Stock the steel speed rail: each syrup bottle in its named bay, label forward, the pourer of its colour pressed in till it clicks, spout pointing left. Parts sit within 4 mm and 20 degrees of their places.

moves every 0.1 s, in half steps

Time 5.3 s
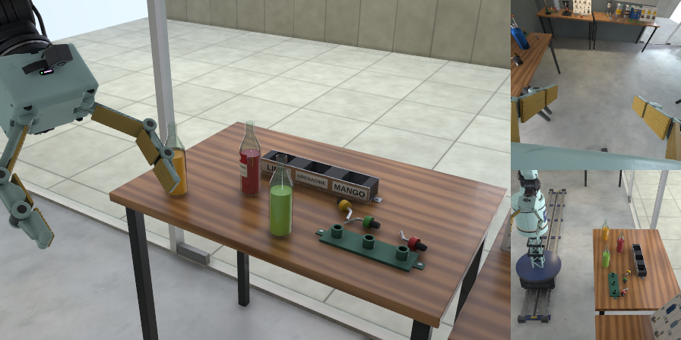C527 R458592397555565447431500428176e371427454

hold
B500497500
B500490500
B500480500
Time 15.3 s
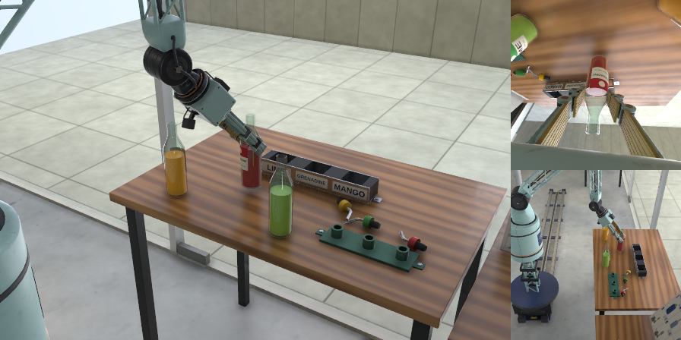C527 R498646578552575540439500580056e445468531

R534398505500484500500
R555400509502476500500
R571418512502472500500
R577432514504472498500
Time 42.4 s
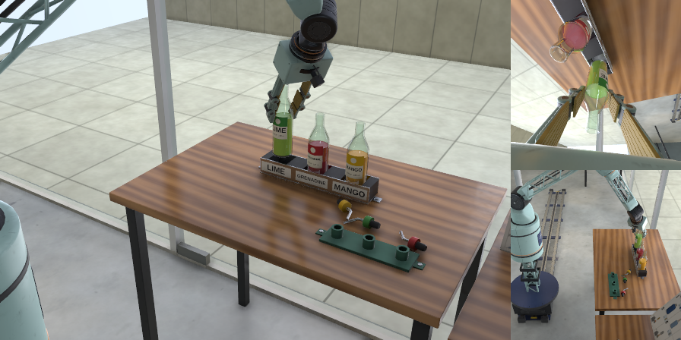C527 R521638606479585548408500460057e477479513

hold
R500498500500500500500
hold
hold
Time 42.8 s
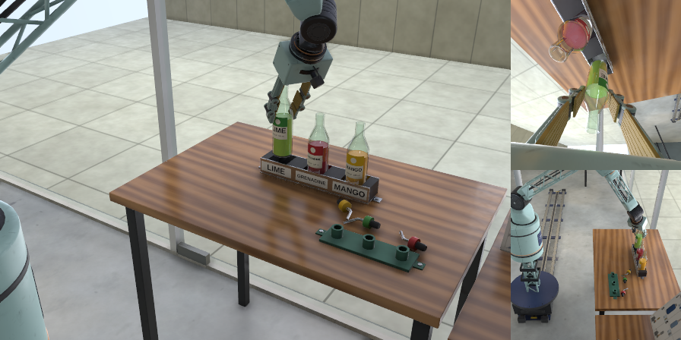C527 R521638606479585548408500460057e477479513

hold
R500496498
hold
R498500498
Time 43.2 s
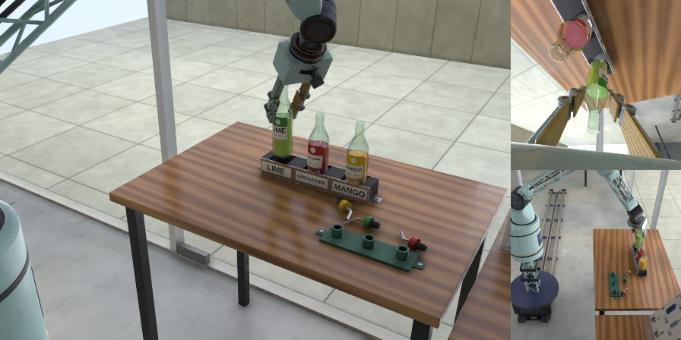C527 R521638606479585548408500460057e477479513

R498506498500500498500
R500514498
R500520498
R500530498
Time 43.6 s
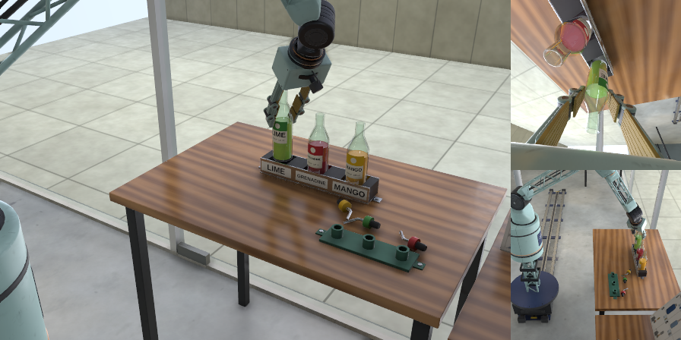C527 R521642605480585548408501460057e478480514

R500542498
R500548500
R500544500
R500528498498500500500
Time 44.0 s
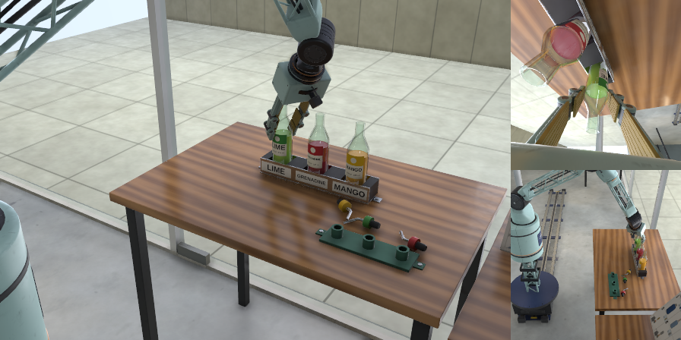C527 R521652605480585548408501460057e481487517

R500512498
R500500498
hold
hold
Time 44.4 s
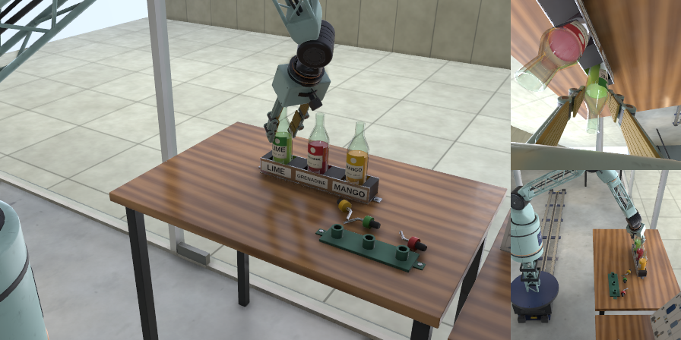C527 R521652605480586548408501460057e482488517

R500500500500500500519
R500504502
hold
hold
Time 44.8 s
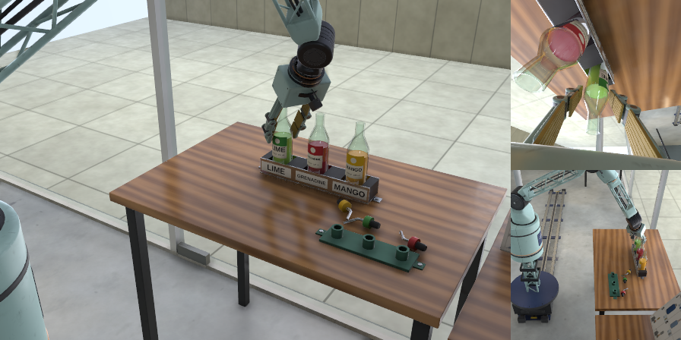C527 R521653606480586547408500460075e482488517

hold
hold
R500500500
R500494496
R503488492
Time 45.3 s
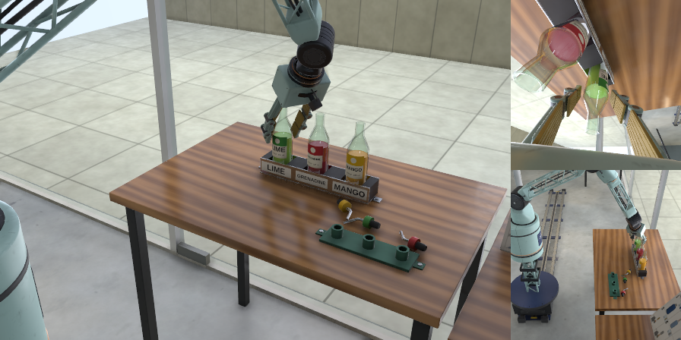C527 R521653605480586548408501460076e482488517

R507474487
R510458477500500500470
R511438461500498500500
R513422445502498500500
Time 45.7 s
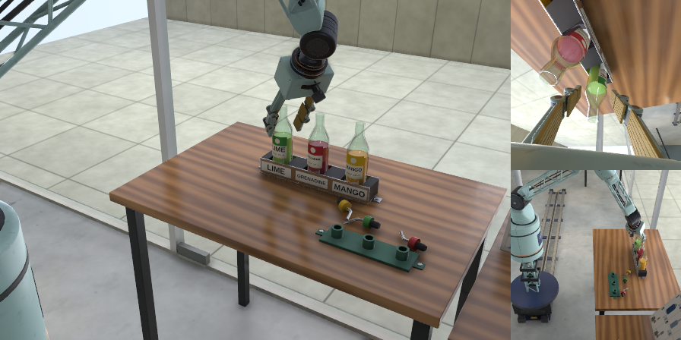C527 R523644600480586548408501460075e481481512

R516420433504496498500
R519426421504496498500
R529444412504498500500
R540462403504500502500
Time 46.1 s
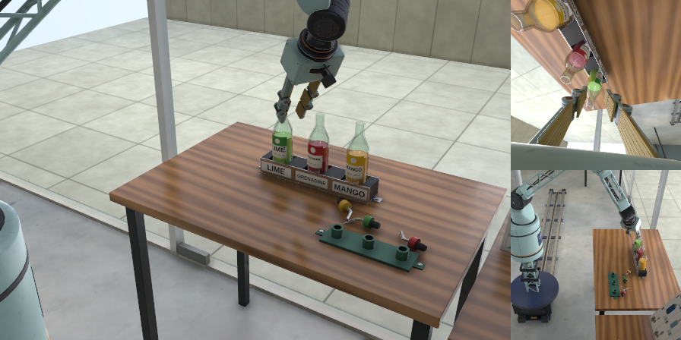C527 R527629585482584551409505459046e479468498

R550478402504502504500
R556490402504502504500
R560500403504502504500
R562510403504504504500
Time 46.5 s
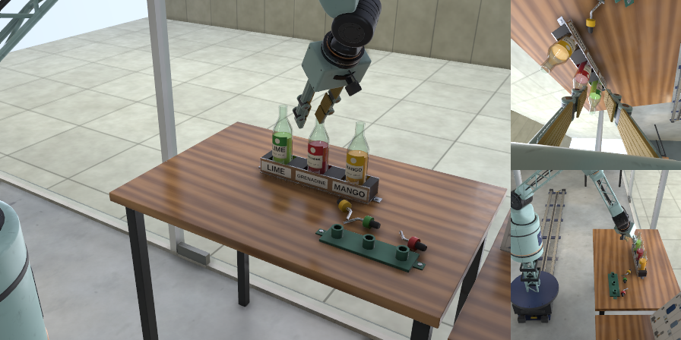C527 R538626564482582555408505462046e486467483

R564520409504504504500
R564530411506504504500
R563546419505502506500
R562560427507500507500
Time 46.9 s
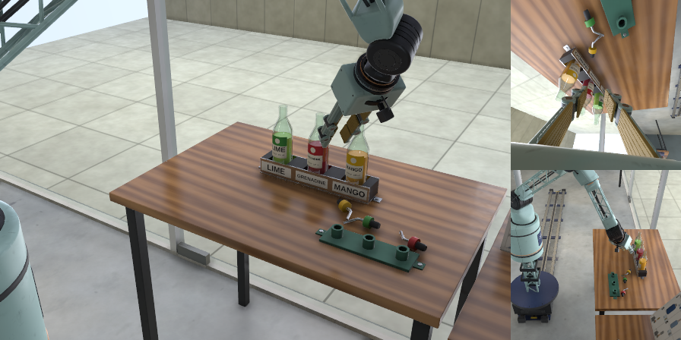C527 R552632545480579559407503464046e498474471

R559574441509498507500
R554588454509498507500
R543596469510496505500
R531598485510496505500
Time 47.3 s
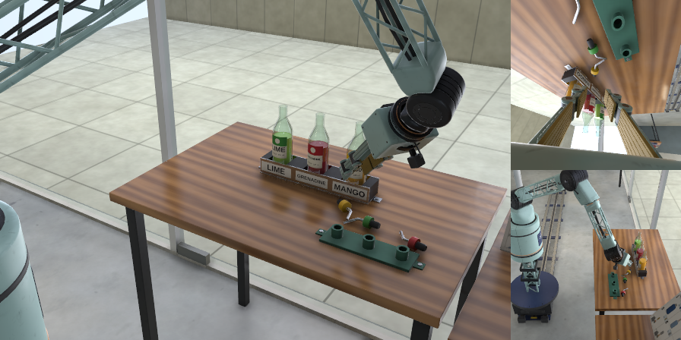C527 R563649535473573563408500461046e514495464

R518586499510498503500
R505570512
R497544516502502498500
R495522514
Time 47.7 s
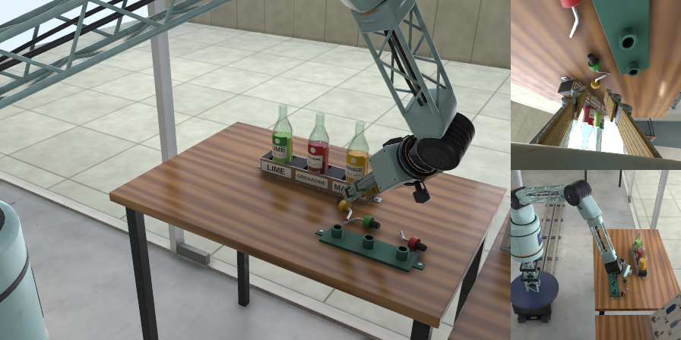C527 R565664536470569565409499459046e522511464

R497510508500502498500
R498504504
R500502502
hold
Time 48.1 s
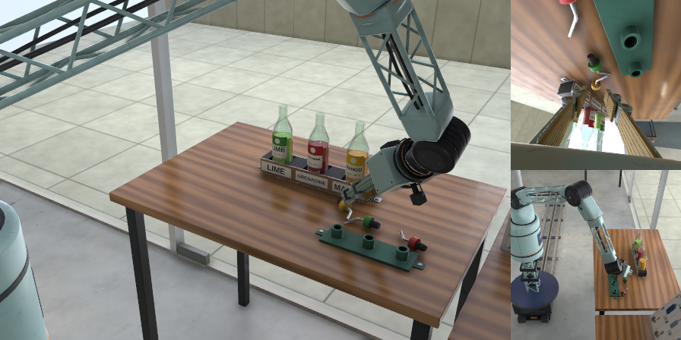C527 R565665537471569566409500460046e522511465

hold
R500502502
R497510510500498500500
R492522521
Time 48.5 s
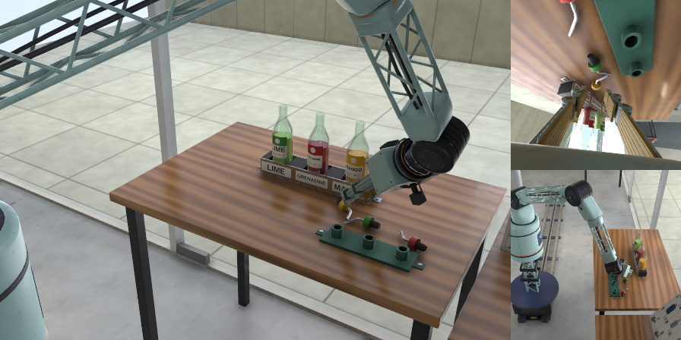C527 R565666538471570566409500459046e522512465

R485540539500496500500
R480550549500496500500
R482546545
R488532529
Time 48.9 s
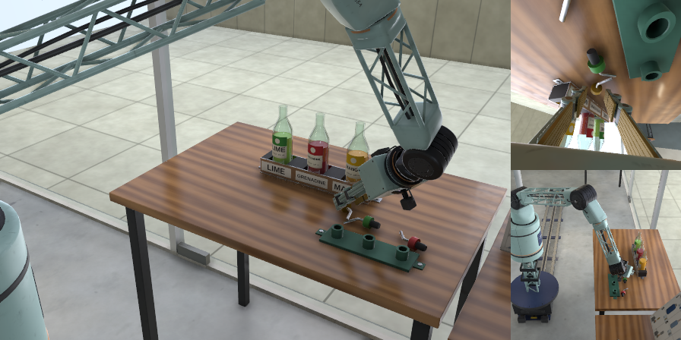C527 R561675547468570564410499456046e523519473

R493516515
R497508510
R498502504
hold
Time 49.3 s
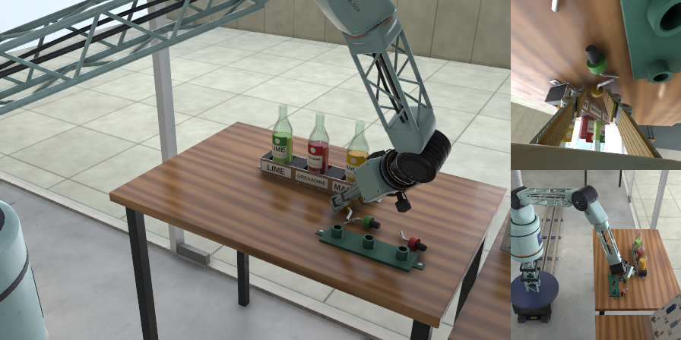C527 R560677549469570565410500457046e523521474

hold
R500500500500500500474
hold
hold
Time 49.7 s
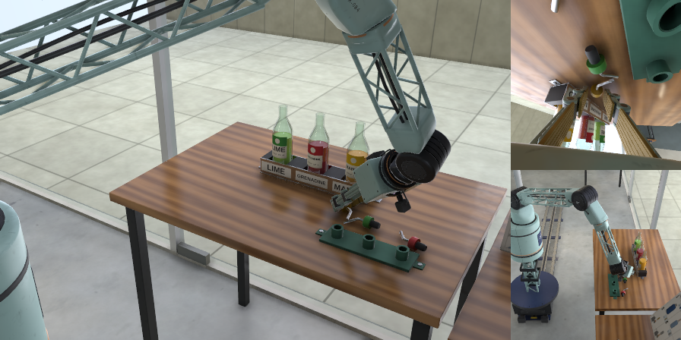C527 R560677549469570565410500457034e523521474

hold
hold
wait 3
R500492500
R500478500500500498500
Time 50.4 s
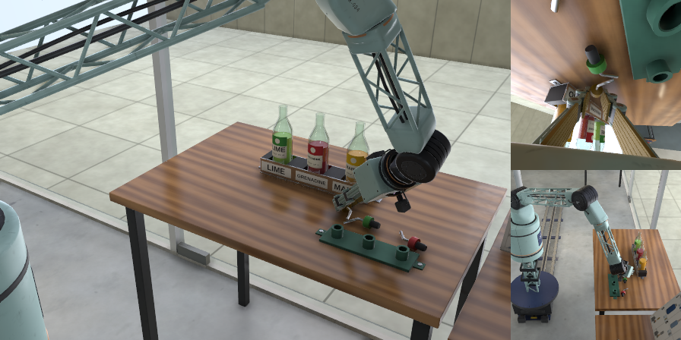C527 R560677549469569565410500457028e523520474

R500446502499500492500
R500418504497502486500
R496406504494504475500
R494410505493504469500
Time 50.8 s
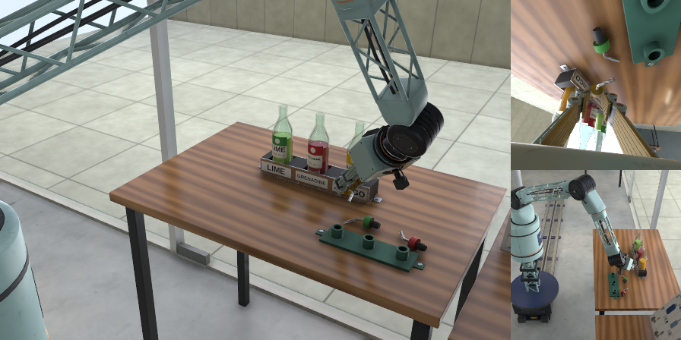C527 R560662550478573565409510459028e516503474

R493416507491504467500
R495420510487502465500
R499428514483500462500
R501434516481500462500
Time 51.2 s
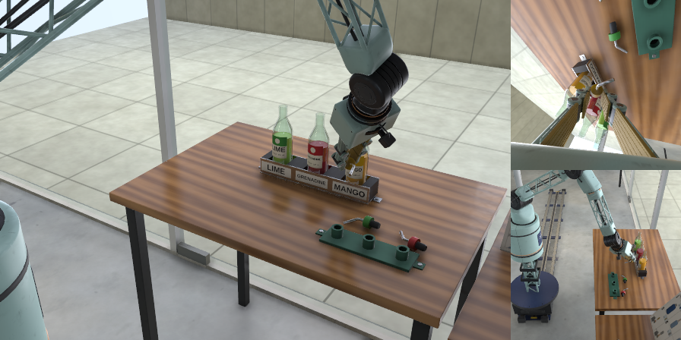C527 R559646552500580560414530460028e500479477

R504438520481500464500
R506440525479500464500
R508442527477500464500
R508442529475500464500
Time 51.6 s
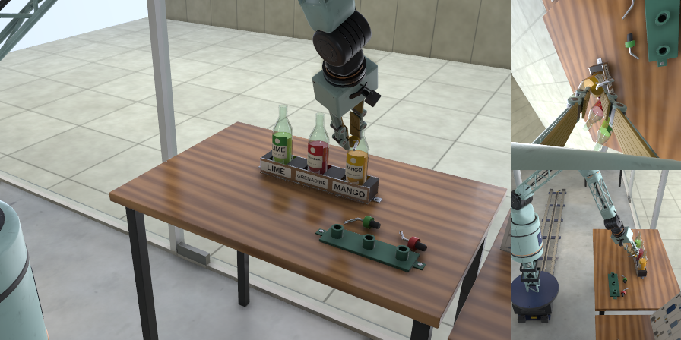C527 R560633556521584550424546454028e483464483

R508440529475500466500
R507442531473500468500
R506444529471500467500
R504446528468500469500
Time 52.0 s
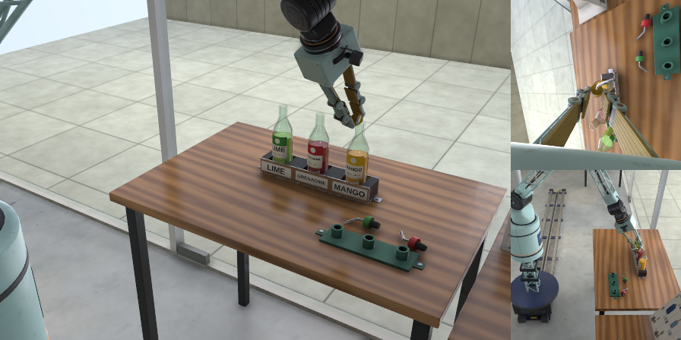C527 R561621562540585535436553444028e468455491

R508446527466502471500
R502454524464502475500
R506456527462502479500
R508464525461502481500
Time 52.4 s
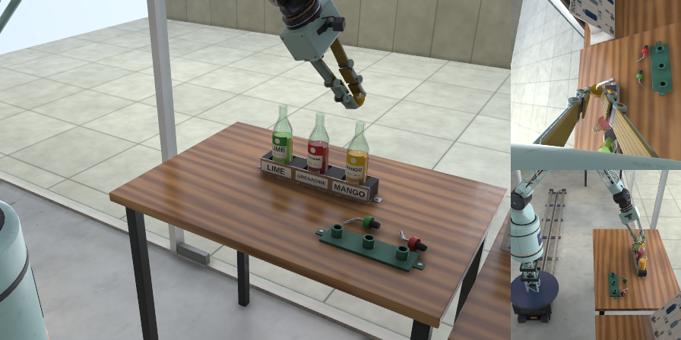C527 R562610566555582515445549432028e457453501

R510478523459504485500
R514488523459504487500
R514502525458504493500
R514514525458504497500
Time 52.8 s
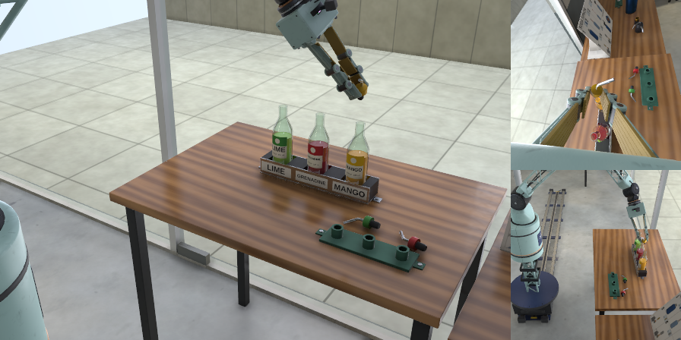C527 R563607570560579491447531421028e455460514

R514528523458504499500
R512540523462504501500
R508550521468504503500
R507554517474502504500
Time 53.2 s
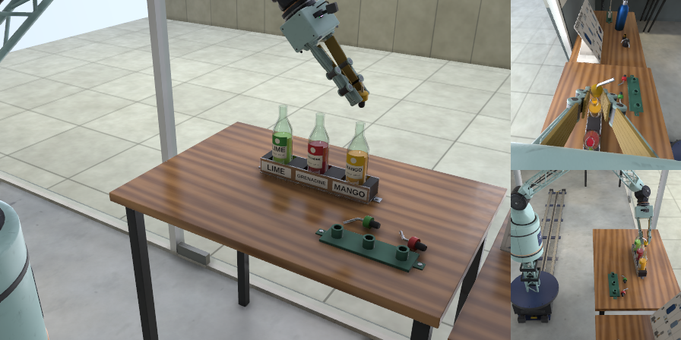C527 R565614574557576468444507417028e459477529

R505546510484500501500
R503532506492500499500
R502516502
hold
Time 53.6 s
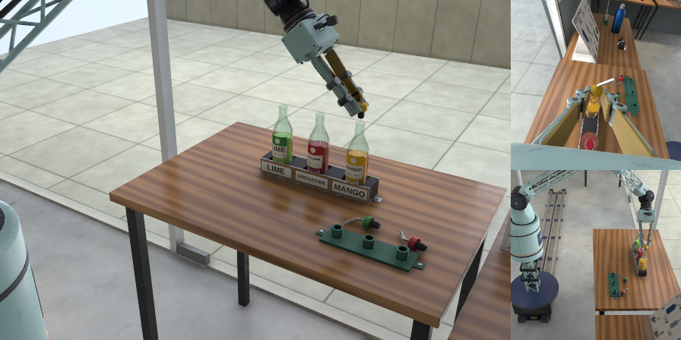C527 R565621576556573461443500418028e461486535

hold
R500500500
hold
hold
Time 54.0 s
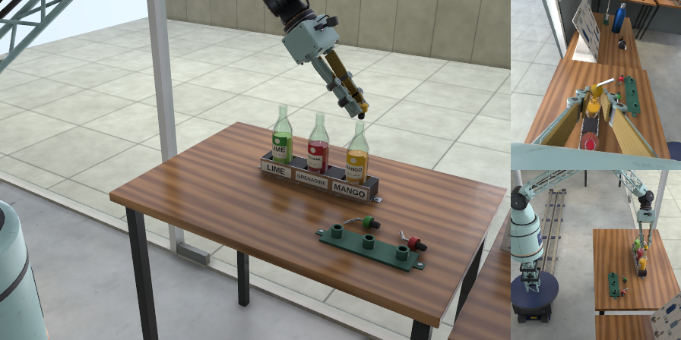C527 R566622576556574462444500417028e461486535

R500504500
R500508500498500502500
R502514500
R502518500498500500500
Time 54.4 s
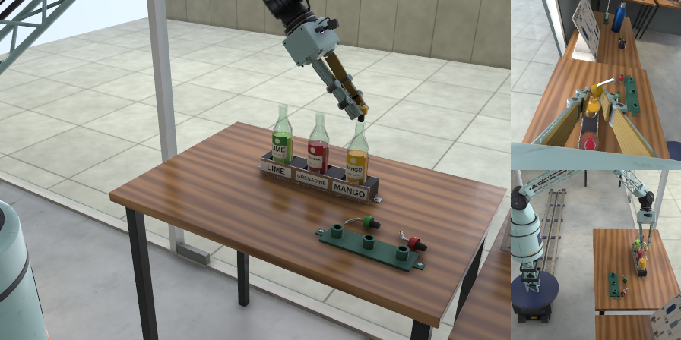C527 R566624576555574461444498417028e462487536

R500524500
R500526500
R500524500
R500520500
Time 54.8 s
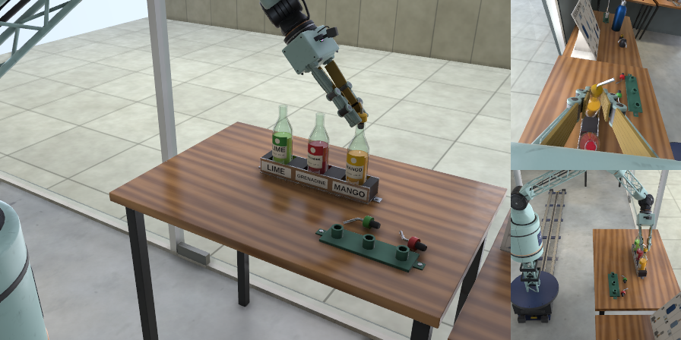C527 R566629576556573461444498417028e463491538

hold
R500504500
hold
hold
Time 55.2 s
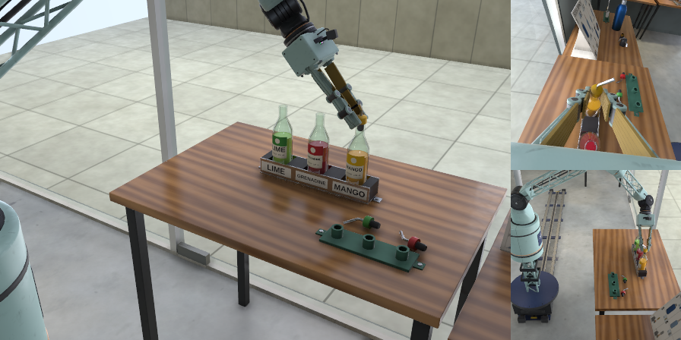C527 R566630576556573461444499417028e463491538

R500500500500500500519
hold
hold
hold
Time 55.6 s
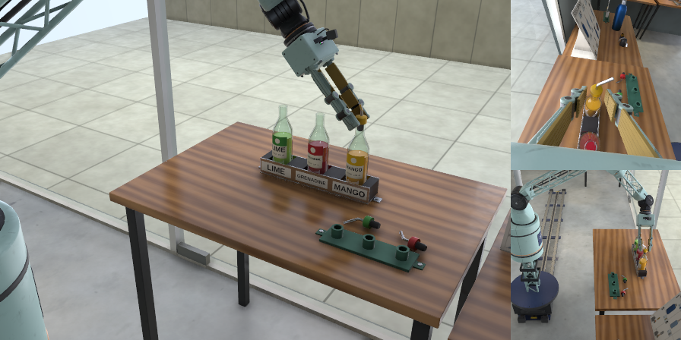C527 R566630576556573461444499417047e463491538

hold
R502500502502506502500
R502498502505512506500
R504498500509522511500
R506496499513528513500
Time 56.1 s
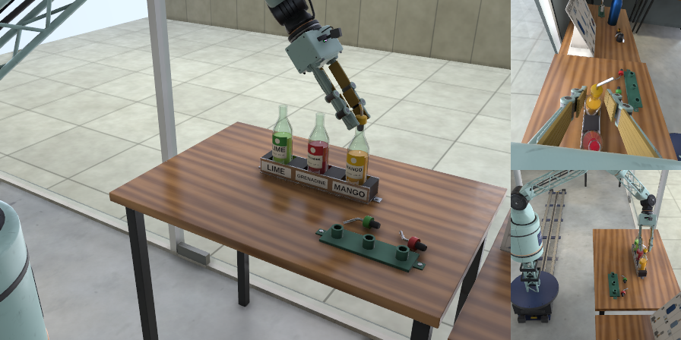C527 R566629576549577459437499422048e465493537

R506498500515532515500
R506500499515532515500
R506500499517532515500
R508498499519534514500
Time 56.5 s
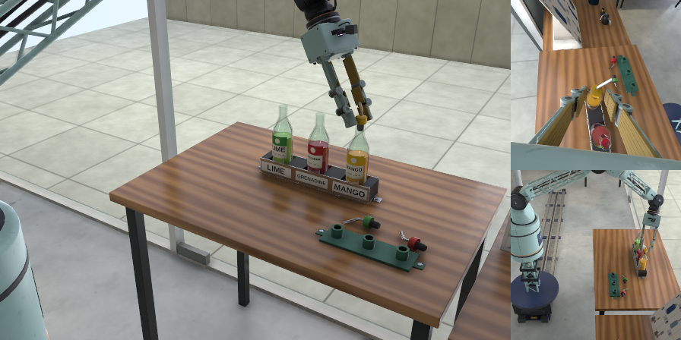C527 R567629576531585458421499439048e473498535

R508498497519534512500
R506500497519534512500
R504500496521534510500
R504498496521534510500
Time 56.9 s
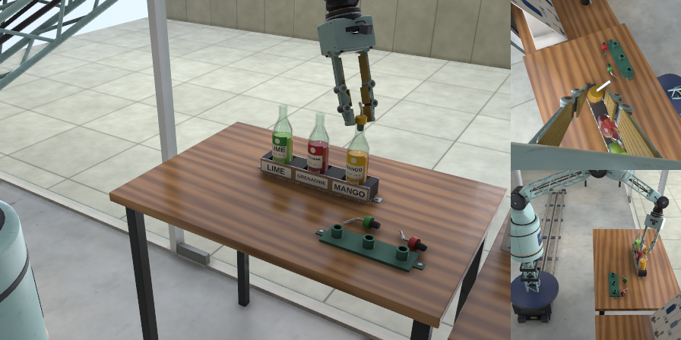C527 R568628576515592465408500460048e480500530

R502498494521532508500
R504500494522532506500
R503498492524534506500
R502498494524534504500
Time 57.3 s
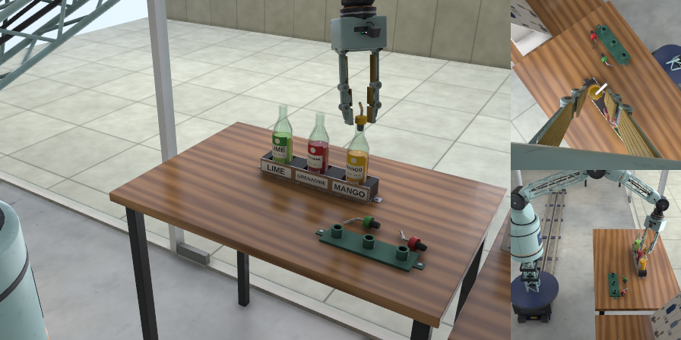C527 R569628575504597477401500483048e485498523

R502500494524534502500
R500498496524534502500
R500496494522532500500
R502500494520530500500
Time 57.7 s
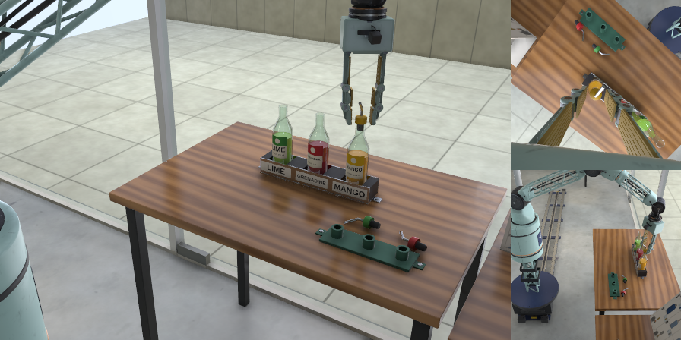C527 R569628574500600491400501507048e487492515

R500500496516522499500
R500500496512514499500
hold
R500498500502502500500
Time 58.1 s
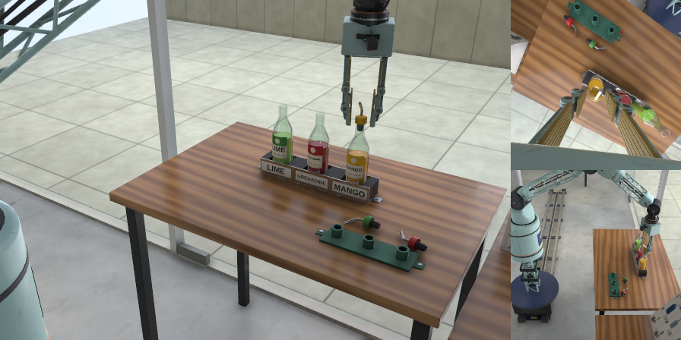C527 R569628573500600500402500519048e487487511

hold
R500500500500500500472
hold
hold
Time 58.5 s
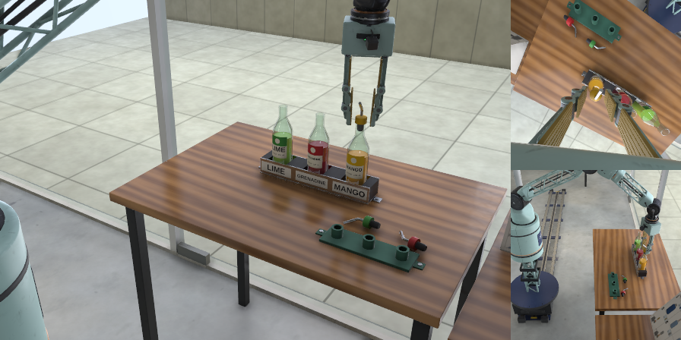C527 R569628573500600500402500519041e486487511

hold
hold
hold
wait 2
R500500500500520500500
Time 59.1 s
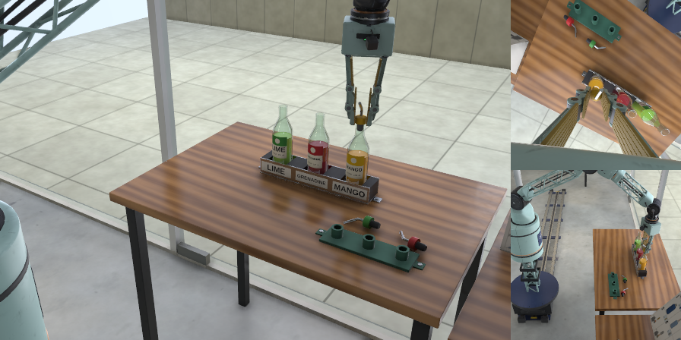C527 R569628573500600500402500519028e486487511

R500500500500544500500
R500500500500564500500
R500500500500576500500
R500500500500580500500
